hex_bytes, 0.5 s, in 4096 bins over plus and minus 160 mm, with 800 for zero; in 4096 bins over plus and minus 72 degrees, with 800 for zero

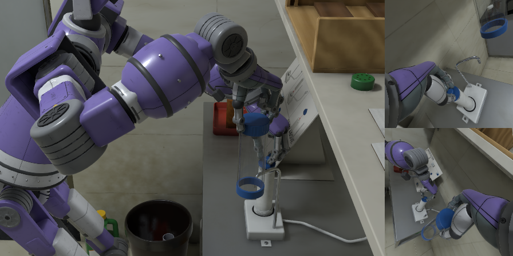R 120 501 916, 1 100 -1, 78 0 63, 51, tips 15 14 124, 23 80 125, 6 80 125, -11 43 56. L 181 698 1099, 0 100 0, -81 0 58, 15, tips 15 -31 125, 24 -60 125, 6 -62 125, -10 -43 55. Base. Camera 890, 0 49 87, 100 0 0

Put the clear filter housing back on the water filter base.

C0CAF07817FA80B9459F080080080080080080080080080080080080062AB266AE8B98C28BC4D67FE95580180069C8008016B080180182987E800800800
